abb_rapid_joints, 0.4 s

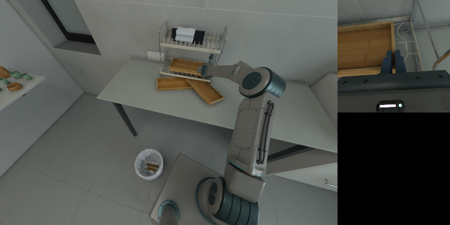R joints -7 54 33 76 72 -26 95, 799 314 886, 81 20 -55, 23 -97 -2, 6. Torso joints 413. Base. Head 29 55. Camera -13 185 1413, 50 28 -82, 48 -88 0
MoveAbsJ [-6.6,53.9,33.4,76.2,72.0,-26.3,95.1], vmax, fine, tool0;
g_MoveTo 6.2;
Set_torso [412.7];
Set_base [0.0,0.0,0.0];
Set_head [28.9,54.8];

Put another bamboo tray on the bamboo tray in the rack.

MoveAbsJ [-6.8,54.0,33.3,76.1,71.9,-26.4,95.2], vmax, fine, tool0;
g_MoveTo 24.1;
Set_head [28.8,54.8];
